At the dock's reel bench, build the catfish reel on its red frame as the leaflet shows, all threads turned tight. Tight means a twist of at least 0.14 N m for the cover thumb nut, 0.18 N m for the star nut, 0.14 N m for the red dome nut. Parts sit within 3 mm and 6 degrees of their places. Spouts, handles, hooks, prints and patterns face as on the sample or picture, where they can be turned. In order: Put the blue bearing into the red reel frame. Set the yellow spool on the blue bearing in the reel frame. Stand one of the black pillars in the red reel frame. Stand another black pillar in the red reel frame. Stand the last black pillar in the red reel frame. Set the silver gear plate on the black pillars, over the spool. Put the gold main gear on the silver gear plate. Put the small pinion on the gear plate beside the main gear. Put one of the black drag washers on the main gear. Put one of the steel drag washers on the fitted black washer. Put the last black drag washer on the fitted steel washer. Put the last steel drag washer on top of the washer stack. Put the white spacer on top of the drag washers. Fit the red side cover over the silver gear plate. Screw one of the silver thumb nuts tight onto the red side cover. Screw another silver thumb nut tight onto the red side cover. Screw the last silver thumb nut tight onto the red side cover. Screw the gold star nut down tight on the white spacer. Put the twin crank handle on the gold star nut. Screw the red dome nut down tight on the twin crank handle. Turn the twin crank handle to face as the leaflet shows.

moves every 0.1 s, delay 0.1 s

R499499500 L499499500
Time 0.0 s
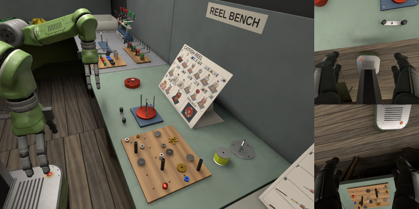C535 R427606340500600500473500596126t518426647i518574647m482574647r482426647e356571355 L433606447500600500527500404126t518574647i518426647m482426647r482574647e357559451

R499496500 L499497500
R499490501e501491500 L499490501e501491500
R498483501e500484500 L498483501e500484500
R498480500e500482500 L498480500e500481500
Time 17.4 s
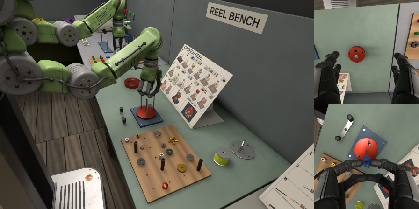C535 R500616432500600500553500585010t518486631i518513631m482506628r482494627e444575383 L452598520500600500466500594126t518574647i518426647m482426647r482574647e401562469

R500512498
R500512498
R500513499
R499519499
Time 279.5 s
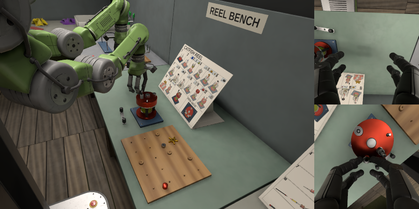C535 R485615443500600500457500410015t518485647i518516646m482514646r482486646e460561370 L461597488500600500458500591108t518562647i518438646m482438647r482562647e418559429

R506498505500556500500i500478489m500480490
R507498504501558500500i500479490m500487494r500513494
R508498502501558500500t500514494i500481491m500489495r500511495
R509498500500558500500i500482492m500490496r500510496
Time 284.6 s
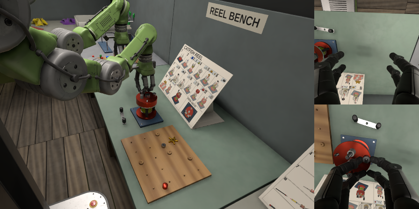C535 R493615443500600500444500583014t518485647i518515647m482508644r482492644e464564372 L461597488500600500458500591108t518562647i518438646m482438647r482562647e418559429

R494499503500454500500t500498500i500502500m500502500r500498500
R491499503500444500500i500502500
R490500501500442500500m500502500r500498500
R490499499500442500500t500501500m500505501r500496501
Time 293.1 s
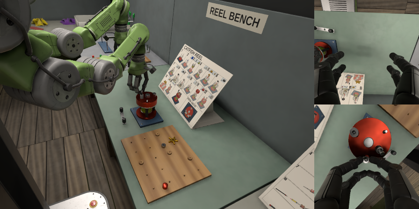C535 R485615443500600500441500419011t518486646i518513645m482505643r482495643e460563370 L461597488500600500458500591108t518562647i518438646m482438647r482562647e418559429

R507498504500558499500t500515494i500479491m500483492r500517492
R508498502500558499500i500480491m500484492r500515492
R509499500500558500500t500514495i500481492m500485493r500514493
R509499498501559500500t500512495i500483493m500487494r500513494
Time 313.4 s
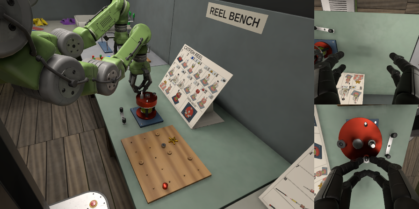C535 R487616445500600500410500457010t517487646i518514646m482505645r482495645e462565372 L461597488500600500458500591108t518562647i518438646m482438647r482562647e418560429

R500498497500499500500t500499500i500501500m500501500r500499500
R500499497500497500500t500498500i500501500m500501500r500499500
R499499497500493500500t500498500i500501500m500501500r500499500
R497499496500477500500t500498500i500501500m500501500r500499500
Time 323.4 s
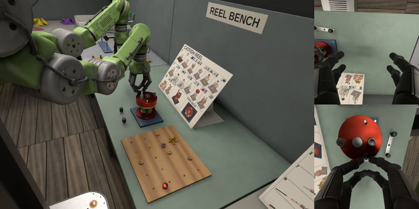C535 R487616446500600500409500458009t517487646i518512646m482505645r482496645e462565373 L461597488500600500458500591108t518562647i518438646m482438647r482562647e418560428

Ri498464477
Rt501523488i499468482m500471481r500530481
Rt501510496i499486494m500487493r500514493
R501499495500499500500t500499500i500500501m500501500r500499500
Rt500499500i500501500m500502500r500498500
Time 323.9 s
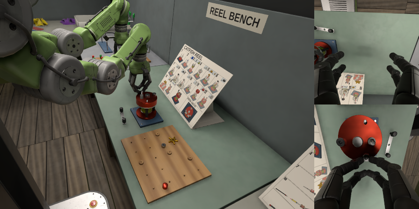C535 R487616446500600500409500458009t517487646i518513646m482505645r482495645e462564373 L461597488500600500458500591108t518562647i518438646m482438647r482562647e418560429

R501499495499500499500t500499500i500501500m500502500r500497500
R500500496499499499500t500499499i500501499m500502499r500497499
R499500498500496500500t500497499i500503499m500505500r500495500
R497499497500481500500t501495500i500506500m500510501r500489501
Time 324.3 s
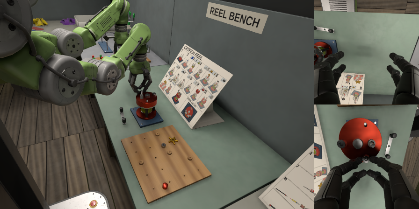C535 R487616445500600500410500457015t517484647i518515647m482508645r482492645e462565373 L461597488500600500458500591108t518562647i518438646m482438647r482562647e418560429

R495499495500462500500t501495500m500510501
R494499493500452500500t501498500i500503500m500507501
R495499492500451500500t501502500i500499500
R497499494500467500500
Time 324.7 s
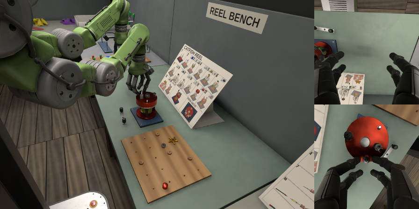C535 R485616444500600500439500421025t518479646i518520646m482518646r482482646e461565371 L461597488500600500458500591108t518562647i518438646m482438647r482562647e418560429

R498500497500486500500
hold
hold
hold
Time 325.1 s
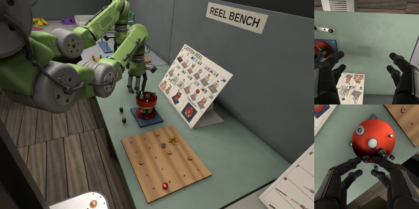C535 R485616442500600500466500406021t519481646i518519646m482519646r482481646e460565370 L461597488500600500458500591108t518562647i518438646m482438647r482562647e418560429

hold
R500498498
hold
R500499498
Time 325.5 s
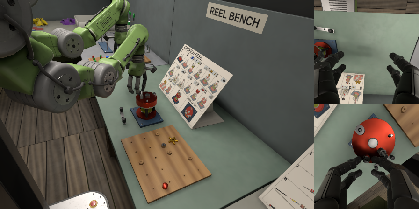C535 R485616442500600500466500406021t519481646i518519646m482519646r482481646e460565370 L461597488500600500458500591108t518562647i518438646m482438647r482562647e418560429

hold
hold
R500499499500501500500t500501500i500499500m500499500r500501500
Rt500504500i500496500m500496500r500505500
hold
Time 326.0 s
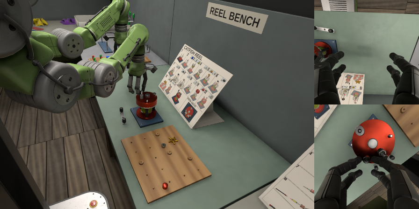C535 R485616442500600500465500406020t519482646i518518646m482518646r482482646e460565370 L461597488500600500458500591108t518562647i518438646m482438647r482562647e418560429

Rt500504500i500496500m500496500r500505500
Rt499500500i500499500m500496500r500505500
Rt500499500i500501500m500496500r500505500
Rm500496500r500505500
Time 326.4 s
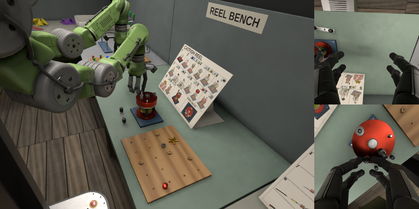C535 R485616442500600500465500406015t518484647i518516647m482513646r482488647e460565370 L461597488500600500458500591108t518562647i518438646m482438647r482562647e418560429

Rm500496500r500505500
Rm500496500r500505500
Rm500496500r500505500
Rm500496500
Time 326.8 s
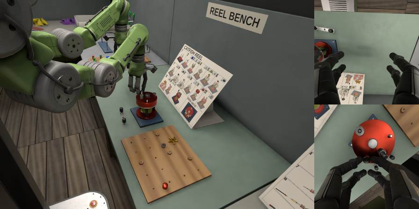C535 R485616442500600500465500406017t519484647i518517647m482509646r482493647e460565370 L461597488500600500458500591108t518562647i518438646m482438647r482562647e418560429

Rm500498500r500501500
R499499499501502500500t500511496i500484494m500486493r500515492
R499499499501505500500t500502500i500498500m500497500r500502500
R500499500500511500500t500501500i500498500m500497499r500504499
R501499501500517500500t500512495i500484493m500482491r500518490
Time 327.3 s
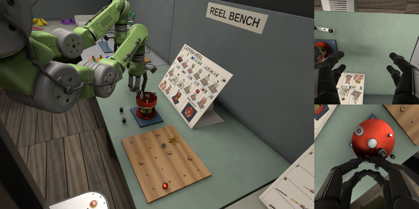C535 R485616442500600500462500408013t519485646i518515646m482507646r482495647e460565370 L461597488500600500458500591108t518562647i518438646m482438647r482562647e418560429

R501500501500519500500t500522489i500469483m500468480r500532479
R501499501500520500500t500527485i500463477m500463473r500537472
R501499501500520500500t500523488i500467481m500467477r500533476
R501499501500520500500t500525486i500465478m500464474r500536473
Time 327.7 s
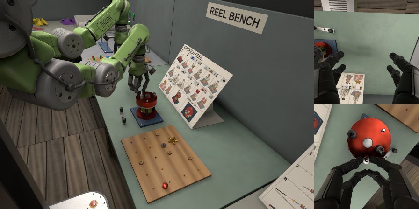C535 R486616443500600500439500421011t519487646i518514646m482506646r482496646e461565371 L461597488500600500458500591108t518562647i518438646m482438647r482562647e418560429

R501498501500520500500t500522488i500467482m500467478r500533477
R502498500500520500500i500468482
R502499500500520500500t501525486i500465478m500464474r500536473
R502499500501518500500
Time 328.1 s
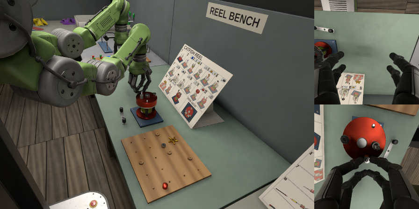C535 R487616444500600500418500442011t517487646i518514645m482506646r482496646e461565372 L461597488500600500458500591108t518562647i518438646m482438647r482562647e418560429

R501498499501511500500
R500499498500505500500
hold
Ri499466479
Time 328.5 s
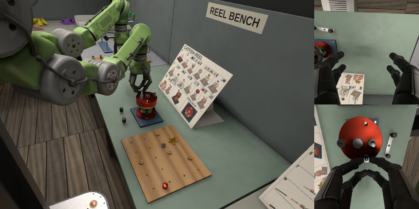C535 R487616445500600500409500458010t518487646i518513645m482506646r482496646e462565373 L461597488500600500458500591108t518562647i518438646m482438647r482562647e418560429

R500499497
hold
hold
hold
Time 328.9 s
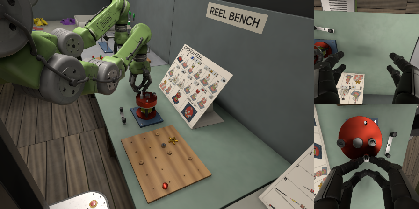C535 R487616446500600500409500458010t518487645i518513645m482506646r482496646e462565373 L461597488500600500458500591108t518562647i518438646m482438647r482562647e418560429

R500499496500499500500t501521489i499470484m500469480r500532479
Rt500509496i500486495m500486493r500515493
Rt500499500i500500501m500501500r500499500
R501499496t500499500i500501500m500502500r500498500
R500499496500498499500t500499500i500501500m500503500r500497500
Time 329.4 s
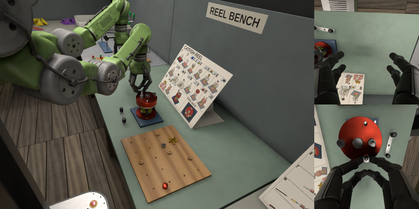C535 R487616445499600501409500458012t518486646i518514646m482507646r482495647e462565372 L461597488500600500458500591108t518562647i518438646m482438647r482562647e418560429

R499500497500493499500t500499499i500502499m500503499r500497499
R497500496500477500500t500497499i500504499m500505499r500495499
R495499495499460500500t501495500i500506500m500510500r500490500
R494499493500451500500m500509501r500489501
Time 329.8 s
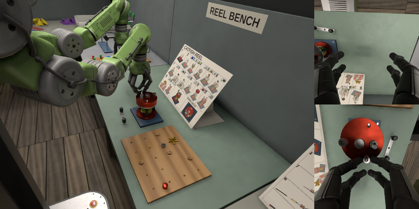C535 R487616444500600500417500444018t518483645i518517645m482510646r482492646e461565372 L461597488500600500458500591108t518562647i518438646m482438647r482562647e418560429

R495499493500453500500t501498501i500502501
R497500494500471500500t500501501i500499501
R499499497500489500500i500498501
Rt500502500
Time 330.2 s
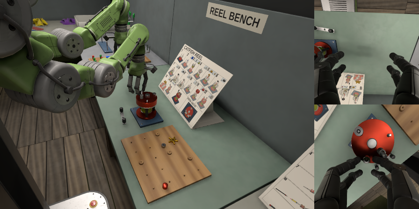C535 R485616442500600500464500407025t519479646i518521646m482519646r482481647e460565370 L461597488500600500458500591108t518562647i518438646m482438647r482562647e418560429

Rt500501500
Rt500503500i500497500m500498500r500503500
R499499499500501500500t500505500i500494500m500495500r500506500
Rt500505500
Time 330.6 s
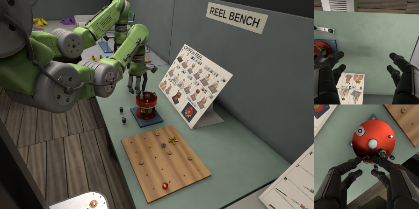C535 R485616442500600500466500406020t518482647i518518647m482518646r482482647e460565370 L461597488500600500458500591108t518562647i518438646m482438647r482562647e418560429

Rt500505500i500494500m500495500r500506500
Rt500500499i500499500m500495500r500506500
Rm500495500r500506500
Rm500495500r500506500
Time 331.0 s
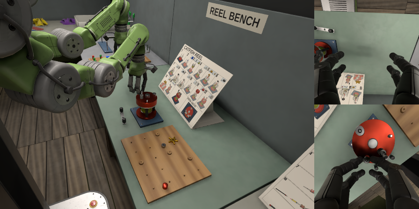C535 R485616442500600500465500406015t518485647i518516648m482512647r482489647e460565370 L461597488500600500458500591108t518562647i518438646m482438647r482562647e418560429

Rm500495500r500506499
Rt500499500m500495500
Ri500497499m500499499r500502499
Rt500510496i500482492m500485492r500515492
Rt500520491i500469483m500472482r500529482
R500499499501501500500t500526486i500461475m500464474r500536473
R500498499501502500500t500525487m500465476
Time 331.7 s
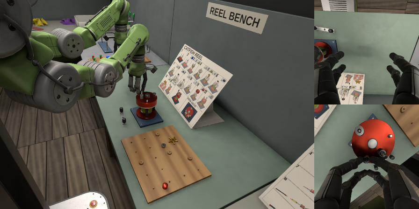C535 R485616442500600500465499406012t518486645i518513646m482506645r482496646e460565370 L461597488500600500458500591108t518562647i518438646m482438647r482562647e418560429

R500498499500505499500i500462477r500534475
R500499500500511499500
R501499501500516500500i500463477
R501498501500519500500
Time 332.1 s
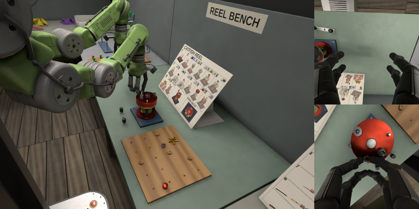C535 R485616443500600500457500410010t518486645i518513646m482506645r482497645e460565370 L461597488500600500458500591108t518562647i518438646m482438647r482562647e418560429

R501498502500520500500
R500499502500520500500
R500498502501520500500
R500498502501520500500
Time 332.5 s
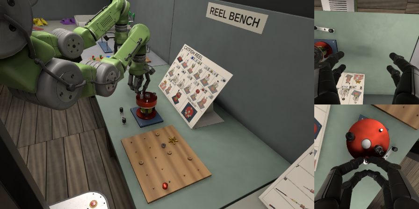C535 R486616443500600500433500426010t518487645i518513646m482506645r482497645e461565371 L462597487500600500458500591108t518562647i518438646m482438647r482562647e418560429

R500498503500520500500
R499498504500520500500
R499498504501519500500
R498498504501512500500
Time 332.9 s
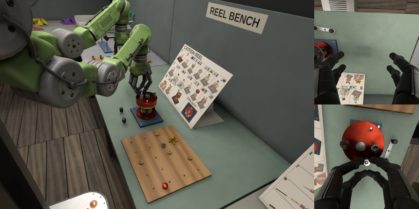C535 R488616443500600499414500449007t519489645i518512646m482506645r482497645e462565372 L462597487500600500458500591108t518562647i518438646m482438647r482562647e418560429

hold
hold
R497495506t499515492i500473485m500473484r500527483
R496494506t500505498i500490496m500490496r500510495
